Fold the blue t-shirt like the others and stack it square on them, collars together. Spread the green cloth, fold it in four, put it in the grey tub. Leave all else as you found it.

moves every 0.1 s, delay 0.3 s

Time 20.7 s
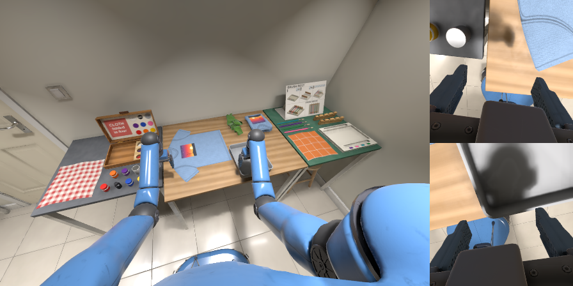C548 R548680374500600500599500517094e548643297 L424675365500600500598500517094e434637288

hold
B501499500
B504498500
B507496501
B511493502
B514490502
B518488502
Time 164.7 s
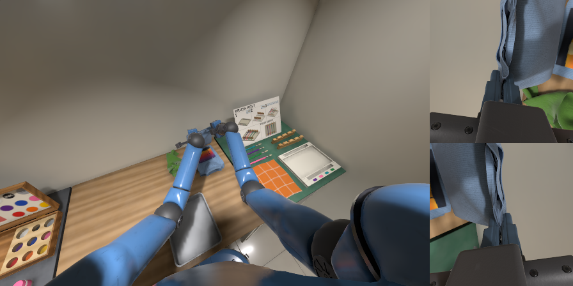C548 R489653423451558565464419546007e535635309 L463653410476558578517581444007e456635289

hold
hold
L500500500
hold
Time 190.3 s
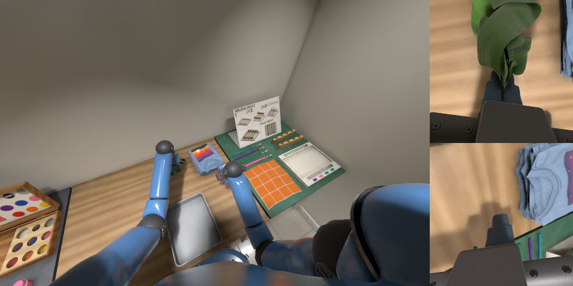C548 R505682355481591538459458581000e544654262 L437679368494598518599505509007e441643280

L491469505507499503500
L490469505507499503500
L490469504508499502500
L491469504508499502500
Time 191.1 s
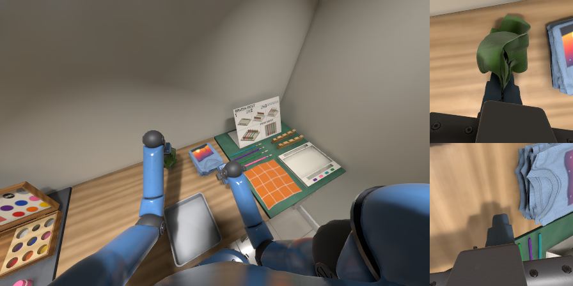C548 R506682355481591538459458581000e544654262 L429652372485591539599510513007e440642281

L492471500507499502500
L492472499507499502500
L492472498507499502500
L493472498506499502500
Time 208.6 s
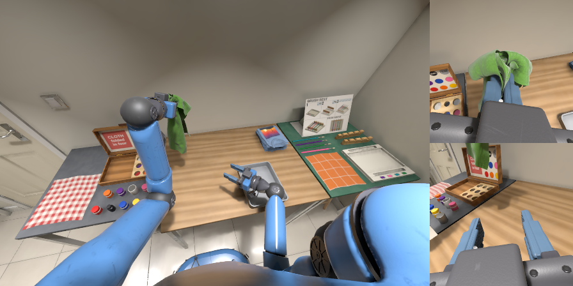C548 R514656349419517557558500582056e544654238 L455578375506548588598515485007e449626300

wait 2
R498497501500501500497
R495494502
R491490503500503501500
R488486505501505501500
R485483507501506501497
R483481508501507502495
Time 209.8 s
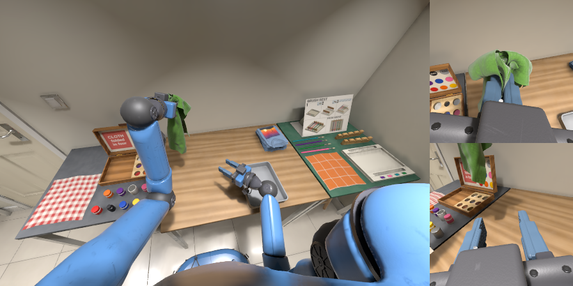C548 R506648353425515565565500576048e547653236 L455578375506548588598515485007e449626300

R482484509502507502500
R483485509502507501500
R483486510501507501500
R482487510501507501497
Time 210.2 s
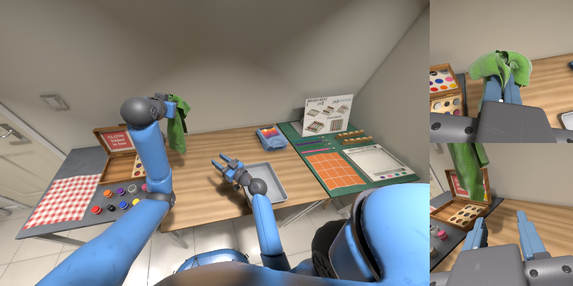C548 R498640357432512573573500568044e550654238 L455578375506548588598515485007e449626300

R482488510501507501500
R482489510501506501500
R482489510501505501500
R482490510501505501496
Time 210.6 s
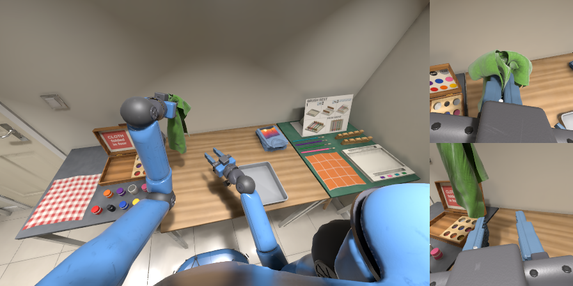C548 R490634362441509580580500560041e551654244 L455578375506548588598515485007e449626300

R482490511501505500500
R482491511501505500500
R482492511501506501500
R482492511501506501497
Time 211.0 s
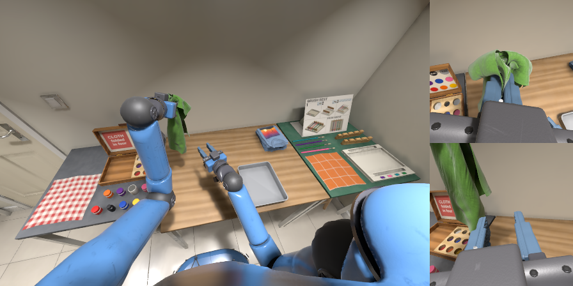C548 R482629366447507585585500553037e548655251 L455578375506548588598515485007e449626300

R484493510501505501500
R486494509501504500500
R490496506501502500500
R495498503501501500500
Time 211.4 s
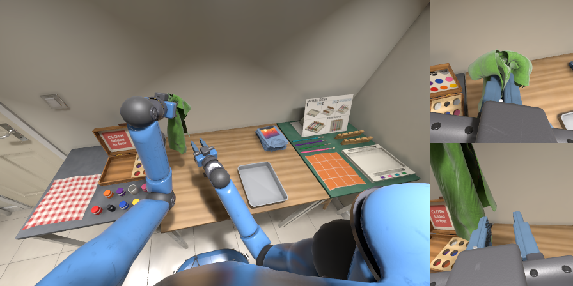C548 R474625372455505589589500545034e543655260 L455578375506548588598515485007e449626300

R498500501500501500500
R500499500500500500497
R500499500500500500500
R500500500500500500497
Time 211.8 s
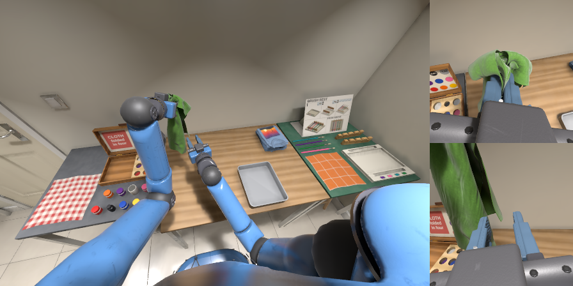C548 R470624374459503591591500541034e539654264 L455578375506548588598515485007e449626300

hold
hold
hold
R498500502
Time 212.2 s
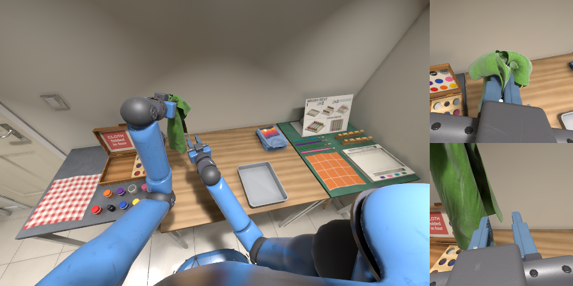C548 R469624375459504591591500541031e539654264 L455578375506548588598515485007e449626300

R496500505
R495499507
R495500508
R494500509
R494500510
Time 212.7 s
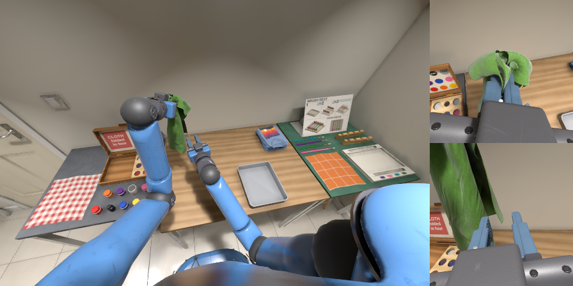C548 R468624376459503591591500541031e538654265 L455578375506548588598515485007e449626300

R494501511
R494500512
R495501512
R495501511
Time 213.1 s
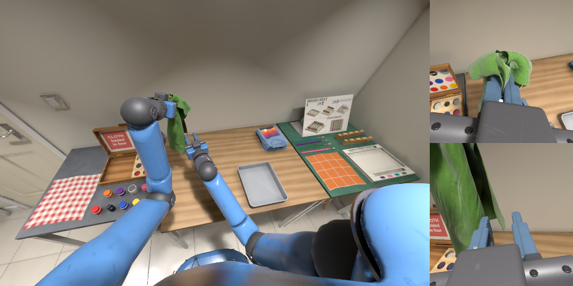C548 R466624380459504591591500541031e535653268 L455578375506548588598515485007e449626300

R497500508
R498499505
hold
R499500500
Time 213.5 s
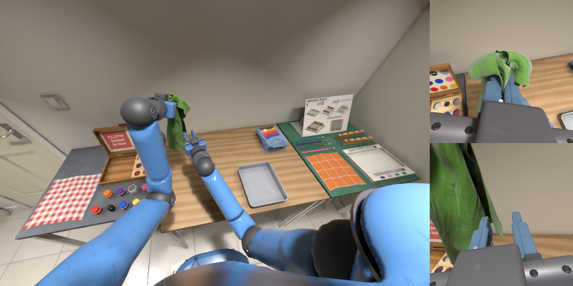C548 R463624385459504591591500541031e533652273 L455578375506548588598515485007e449626300

R500500500500500500485
hold
hold
hold
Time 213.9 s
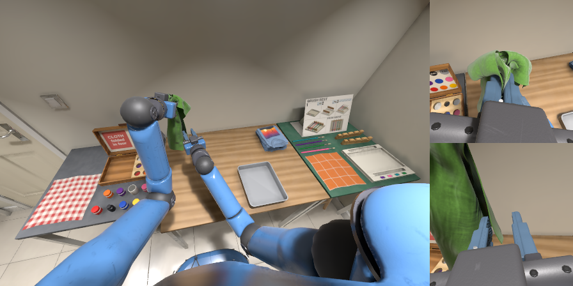C548 R463624387459504591591500541031e532651274 L455578375506548588598515485007e449626300

R500500499500500500484
hold
hold
hold
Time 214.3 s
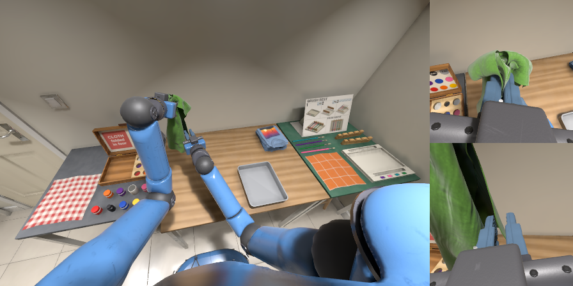C548 R463624387459504591591500541016e532651274 L455578375506548588598515485007e449626300

hold
hold
hold
hold
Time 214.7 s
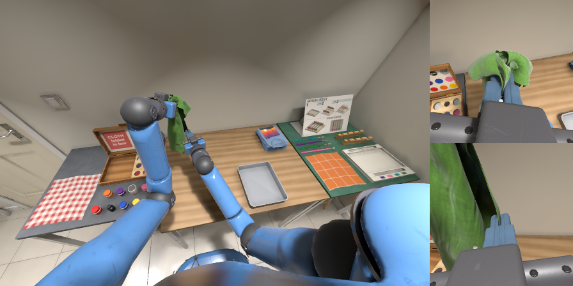C548 R463624387459504591591500541002e532651274 L455578375506548588598515485007e449626300

hold
hold
hold
hold
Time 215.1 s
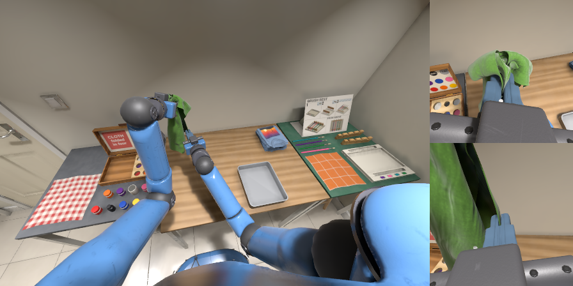C548 R463624387459504591591500541002e532651274 L455578375506548588598515485007e449626300

hold
hold
hold
hold
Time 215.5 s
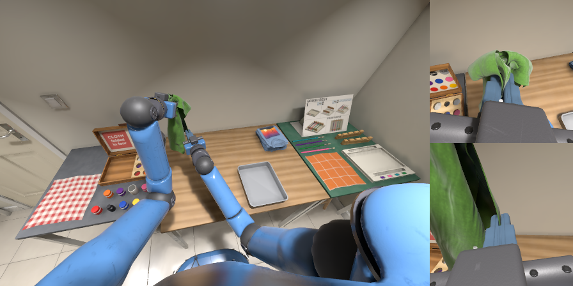C548 R463624387459504591591500541002e532651274 L455578375506548588598515485007e449626300

hold
hold
hold
hold
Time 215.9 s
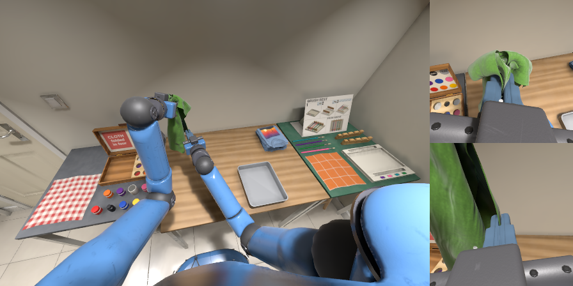C548 R463624387459504591591500541002e532651274 L455578375506548588598515485007e449626300

R502499500500501499500
R504498501500501497500 L501501499
R508496501501501494500 L501502499
R512495501501502491500 L501503500
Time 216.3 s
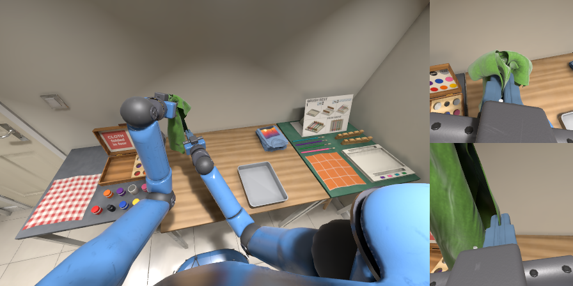C548 R463624387459504591591500541002e532651274 L455578375506548588598515485007e449626300

R515494502501503489500 L501503500
R516493503502504487500 L501504500
R517492502502504487500 L501504500
R516491502502504487500 L501505500
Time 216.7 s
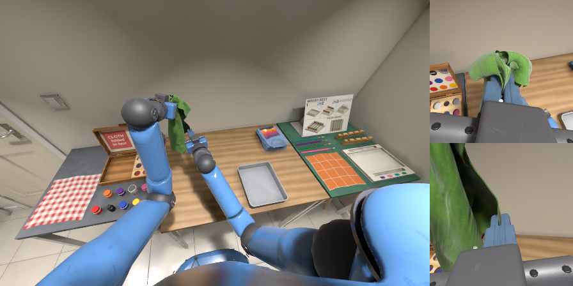C548 R466623387461506592592492539002e532651274 L455579375506548588598515485007e449627300

R515490502502504487500 L501505500
R515490502502504487500 L501505500
R515490502501504487500 L501504501
R514489503501504487500 L501505501
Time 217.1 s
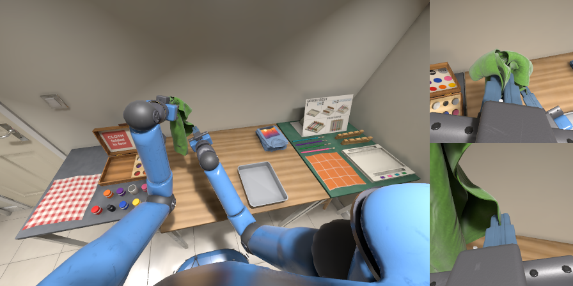C548 R473620388468511594590473534002e532651275 L456581375506548588598515485007e449628298

R513489502502504487500 L501506500
R513489502502504487500 L501505500
R512487502502504487500 L501504500
R511487501502503486500 L501505501
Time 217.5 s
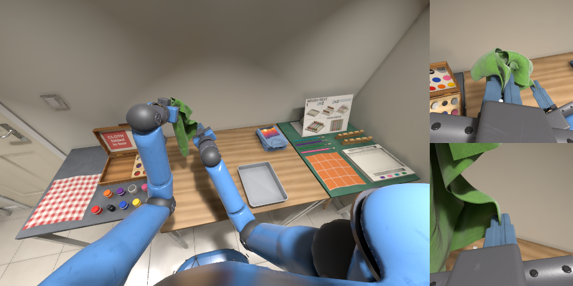C548 R480615389476515596585455528002e531650277 L456583375506548588598515485007e449630297

R510488501500500486500 L501506501
R509487501499498486500 L501506500
R508487501498496486500 L501506500
R507487501498495486500 L501506501
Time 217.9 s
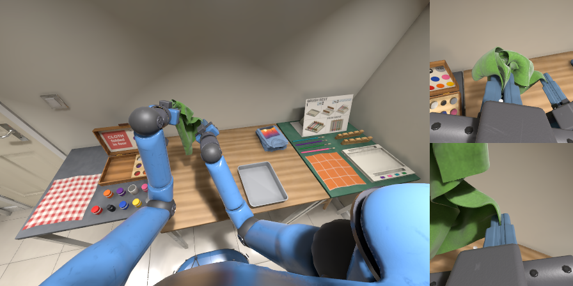C548 R485610390485516597575437522002e530649280 L456586376506548588598515485007e449631295

R507485501498495487500 L501506501
R507485500498495486500 L501506501
R507484501498495486500 L501506501
R507484501497496486500 L501506501
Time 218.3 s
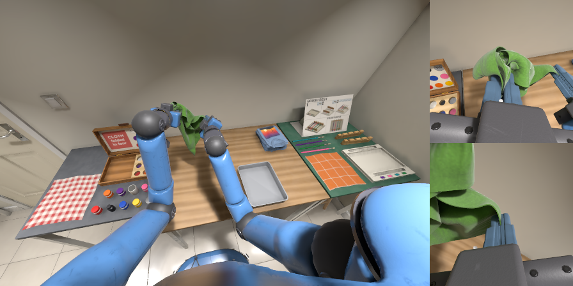C548 R489605391483522596558423527002e528647285 L457588376506548588598515485007e449633293

R507484500497496486500 L500507501
R507483500498495486500 L500507501
R506482501498495486500 L500507501
R505481500498495486500 L501507502
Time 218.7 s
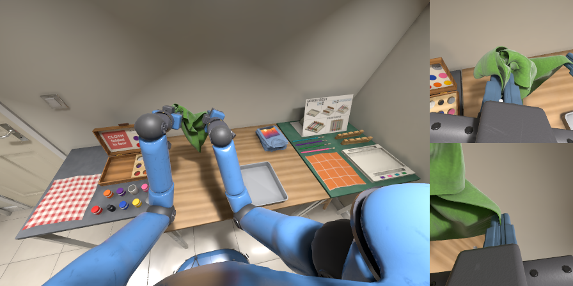C548 R492598391482529594539414534002e526643292 L457591377506548588598515485007e449635291

R505481500498495486500 L501507502
R505481500498496486500 L501507501
R504483500498496488500 L500507501
R503485500498497490500 L500506501
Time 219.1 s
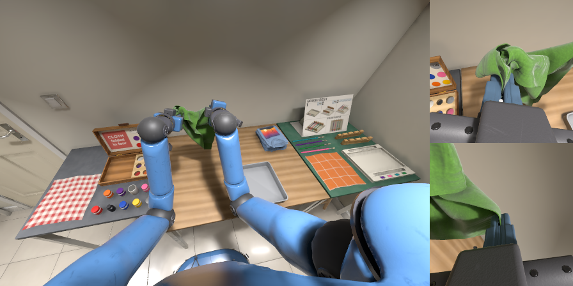C548 R495590391482536591517410539002e524637301 L457595377506548588598515485007e449637288

R502489500499498492500 L500504501
R501493500499498495500
hold
R500498500 L501500499
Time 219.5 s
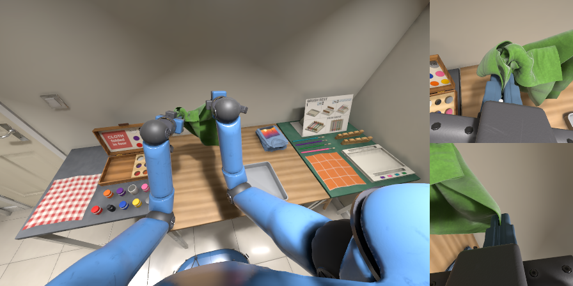C548 R497583391484542589497410543002e521630309 L458598378506548588598515485007e449638286

hold
hold
hold
hold
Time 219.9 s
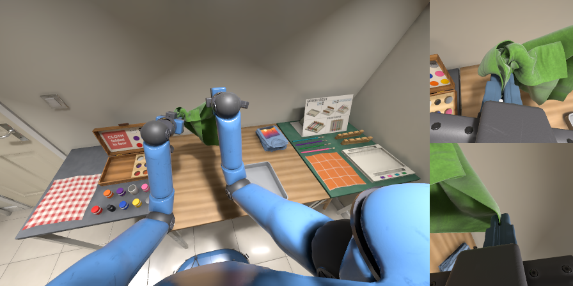C548 R497581391484544588493410543002e520628311 L458598378506548588598515485007e449639286

hold
hold
hold
hold
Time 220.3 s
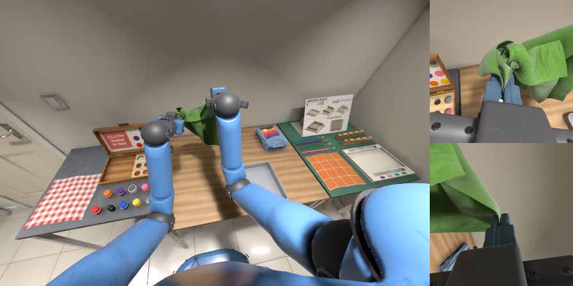C548 R497581391484544588493410543002e520628311 L458598378506548588598515485007e449639286

hold
hold
hold
hold
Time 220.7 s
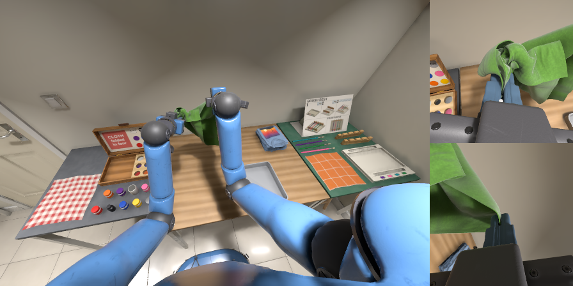C548 R497581391484544588493410543002e520628311 L458598378506548588598515485007e449639286

hold
hold
L500500500500500500516
hold
hold
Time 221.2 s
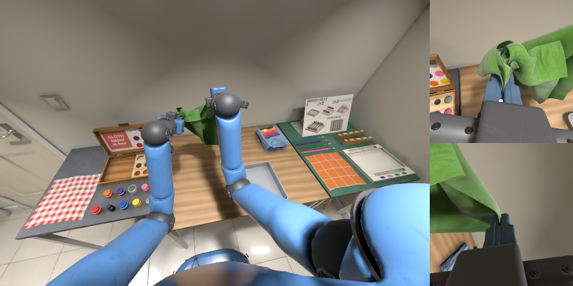C548 R497581391484544588493410543002e520628311 L458598378506548588598515485007e449639286

hold
hold
hold
L500499500500500500517
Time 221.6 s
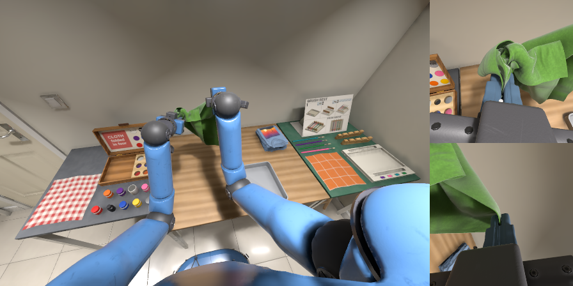C548 R497581391484544588493410543002e520628311 L458599378506548588598515486013e449639286

hold
hold
hold
L500500499500500500516
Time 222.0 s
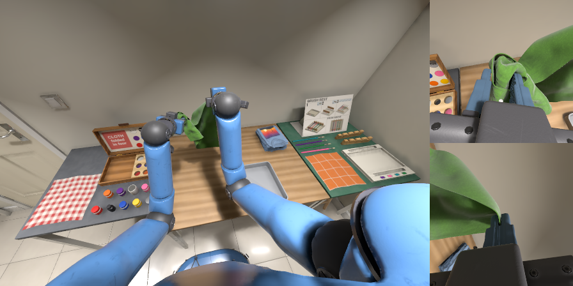C548 R497581391484544588493410543002e520628311 L458598378506548588598515485037e449639286

hold
hold
hold
hold
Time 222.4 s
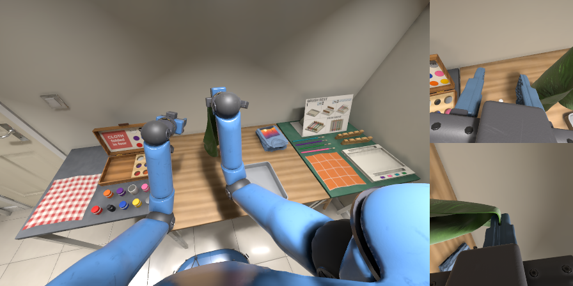C548 R497581391484544588493410543002e520628311 L458598378506548588598515485054e449639286

hold
hold
L499500497
L497500494
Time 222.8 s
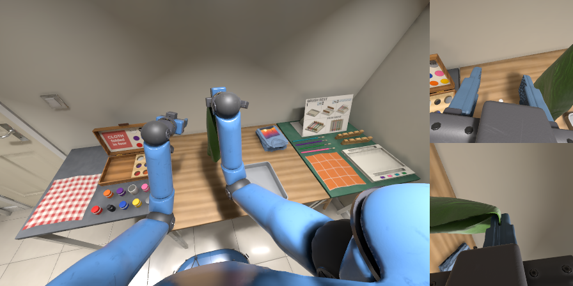C548 R497581391484544588493410543002e520628311 L458599378506548588598515485056e449639286

R500499499 L494502490
R500498499 L493503486
L492503482
R500498500 L490504481
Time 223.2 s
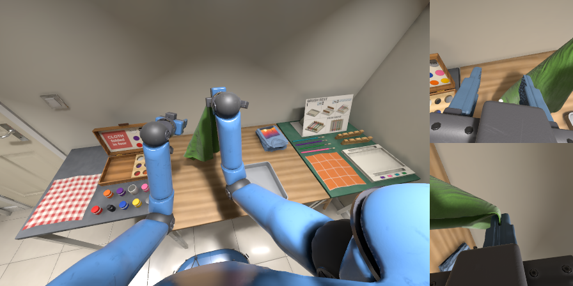C548 R497581391484544588493410543002e520628311 L457599377506548588598515485056e448639285

R500498500 L490505481
R500498499 L491506482
R500498499 L492506484
L493506487
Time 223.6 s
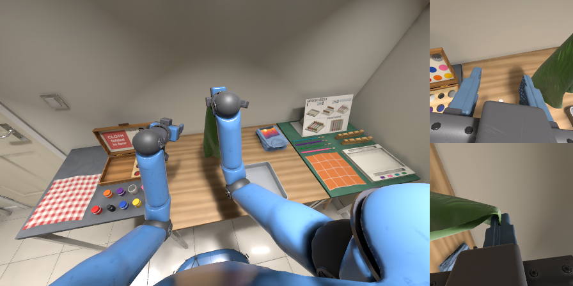C548 R497580391484544588493410543002e520628311 L453600370506548588598515485056e446642280

R500499500500498499500 L495507489501502498500
R499498500500497499500 L497507491503504497500
R498498499500496500500 L497508492504505497500
R498498499500496500500 L497509492503505497497
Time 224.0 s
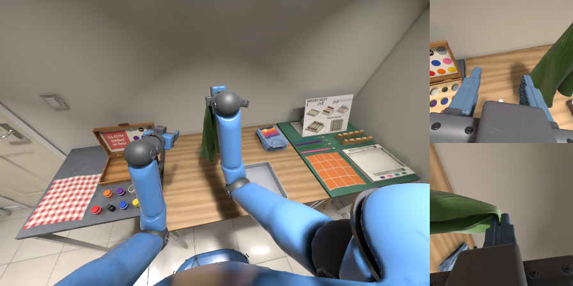C548 R497580391484544588493410543002e519628312 L450603363506548588598515485056e444646274

R498499499501496500500 L497510492503505497500
R496499498501496500500 L498511492503505497500
R496499498500496500500 L498513492503505497500
R496498498500496500500 L498514493503505497500
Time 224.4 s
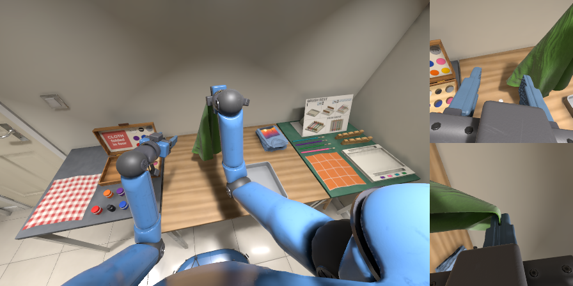C548 R496579391480544587490410543002e520627313 L448607359514543589597511479056e441649265

R495498498500496500500 L498515493503505497500
R494499498500496500500 L498515493504505497500
R494499498500496500500 L498516493504505497500
R494499498500496500500 L498518493503505497497
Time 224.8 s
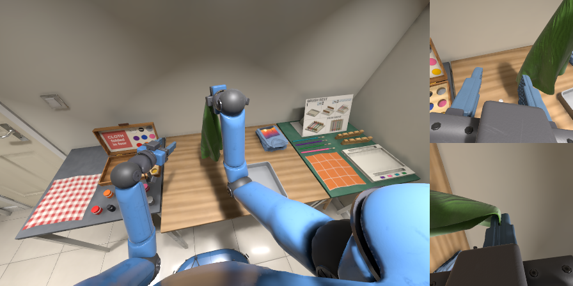C548 R495579391475544586488410542002e521627313 L447612356523538589596508472053e439653254

R494498497500497500500 L498519494503505497500
R493498497500497500500 L499520494503505497500
R493499497500496500500 L499521494503505497500
R492499497500496500500 L499521495503505497500
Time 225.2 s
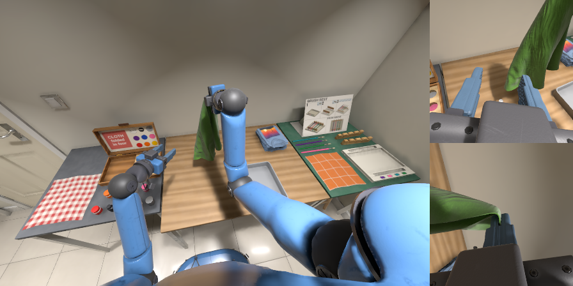C548 R492578390469544585485410541002e521627313 L446620353531532589594505465053e440655243

R492498497500496500500 L499522495503505498500
R492498497500496499500 L500523495503505498500
R491499497500496499500 L500524496503505497500
R491499496500496500500 L500525497503505497497
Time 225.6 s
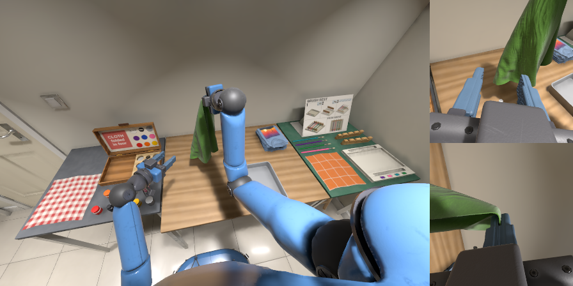C548 R489578389465544583483410540002e521627313 L446629350540527588591502458050e442655233

R491499496500496500500 L500526497503505497500
R491499496500496500500 L500526497503505497500
R490499497500496500500 L501527498503505497500
R491499497500496500500 L501526499503505497500
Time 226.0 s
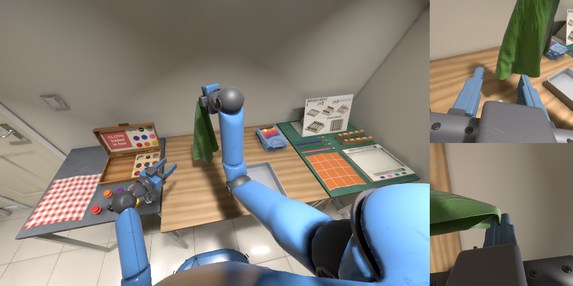C548 R485578387460544581480410539002e520626314 L446640349548521586587501451050e444655228

R495499498 L500516499
hold
R500500499
L501500500
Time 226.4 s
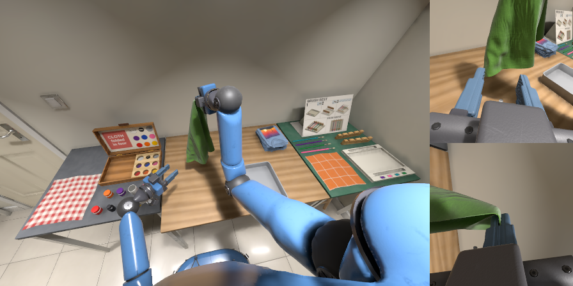C548 R481577386456544578478410538002e519626314 L446652348555514582583499445047e445655227

hold
hold
hold
hold
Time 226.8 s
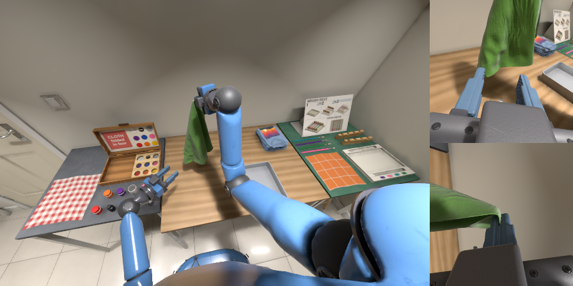C548 R480577386455544578478410538002e519626313 L446653348555514582583499444047e445655227

hold
hold
hold
hold
